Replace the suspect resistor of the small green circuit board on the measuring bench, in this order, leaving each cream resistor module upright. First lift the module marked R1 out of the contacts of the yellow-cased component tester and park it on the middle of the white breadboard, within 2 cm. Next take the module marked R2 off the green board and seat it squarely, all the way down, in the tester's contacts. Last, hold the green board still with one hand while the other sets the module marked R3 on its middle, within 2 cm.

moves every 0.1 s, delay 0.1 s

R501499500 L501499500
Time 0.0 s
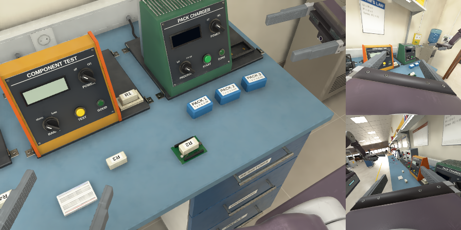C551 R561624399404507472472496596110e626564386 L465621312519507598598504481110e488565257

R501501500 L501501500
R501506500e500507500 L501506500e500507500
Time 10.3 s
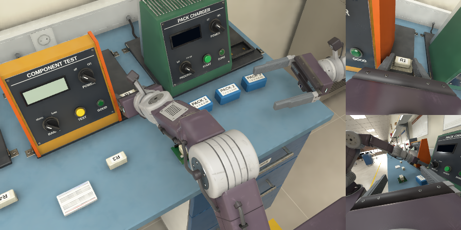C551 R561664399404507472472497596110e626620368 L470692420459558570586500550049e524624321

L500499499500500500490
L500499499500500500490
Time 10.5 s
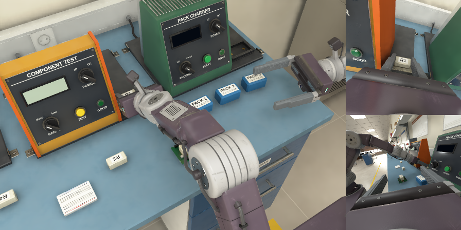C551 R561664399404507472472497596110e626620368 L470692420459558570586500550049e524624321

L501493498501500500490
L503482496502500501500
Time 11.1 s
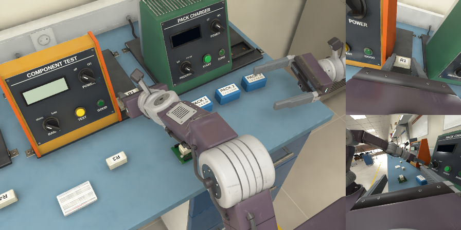C551 R561664399404507472472497596110e626620368 L476684410459558570586500550049e529615310

L516500448496501497500
L498503448
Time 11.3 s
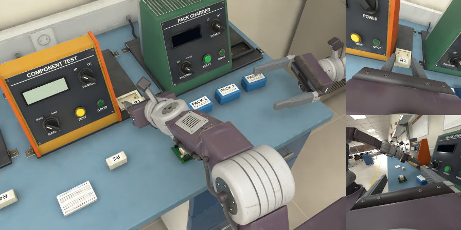C551 R562664399404507472472496596110e626620368 L480682399460560569587500550049e533611302

L482504449
L473504451
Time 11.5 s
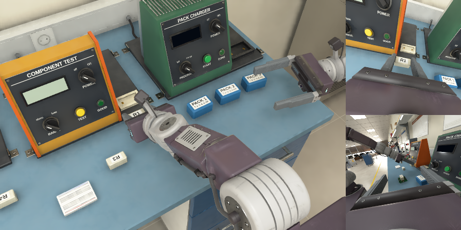C551 R561664399404507472472497596110e626620368 L477683389461561569587499549049e533609296

L469502452500499500500
L467501453
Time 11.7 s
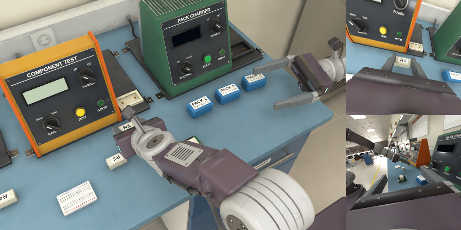C551 R561664399404507472472497596110e626620368 L470683379461560569587499549049e533608291

L467501453501499501500
L467501453501499502500
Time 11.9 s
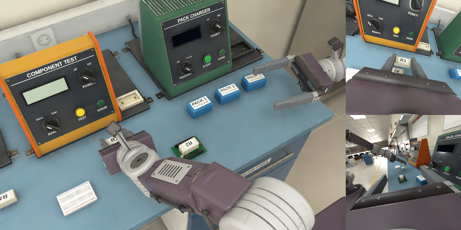C551 R561664399404507472472497596110e626620368 L463683369461560570587499550049e532608289

L466501454501499502500
L467503454501499501500
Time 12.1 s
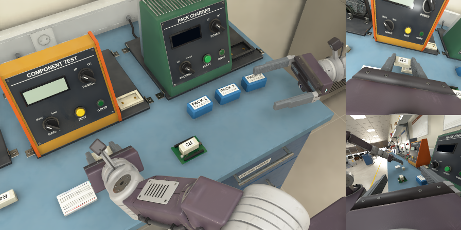C551 R561664399404507472472497596110e626620368 L458683362460558570587500550049e531608287

L470506458
L475510465
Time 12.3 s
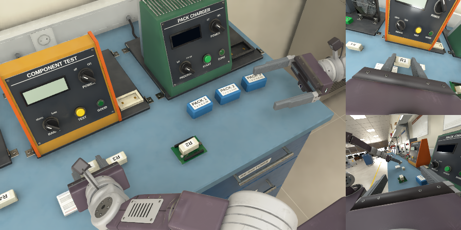C551 R561664399404507472472497596110e626620368 L450685351460558571587499550049e526609285

L483510476
L492505489
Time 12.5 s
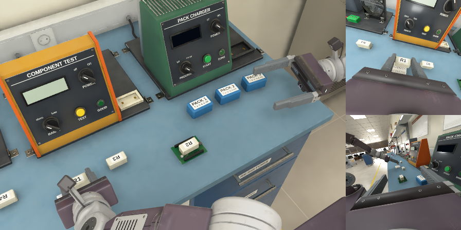C551 R561664399404507472472497596110e626620368 L446687346459558571587499550049e523610284

hold
hold
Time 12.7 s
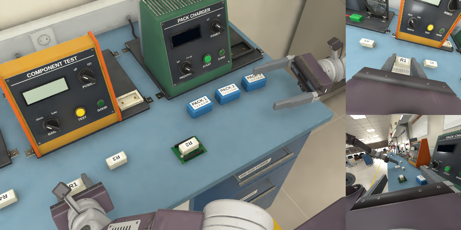C551 R561664399404507472472497596110e626620368 L445687345459558571586500550049e522610284

hold
hold
